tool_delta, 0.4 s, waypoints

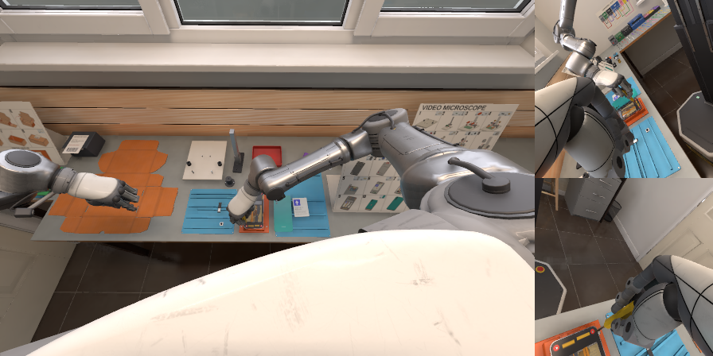R -86 706 233, -3 100 0, -75 -3 -66, 4, tips 17 38 134, 26 59 135, 8 58 135, -11 38 70. L -406 555 217, 18 98 0, -98 18 0, 0, tips 23 -48 87, 19 -52 135, 6 -47 80, -11 -44 71. Base. Head -18 60. Camera 828, 0 87 50, 100 0 0

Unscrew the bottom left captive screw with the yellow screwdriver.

R501501499501495589496t503517494i498491496m499490495r500500500 L501499500500500500500t500500500i499500500m500500500r500500500 B500500500 E501500
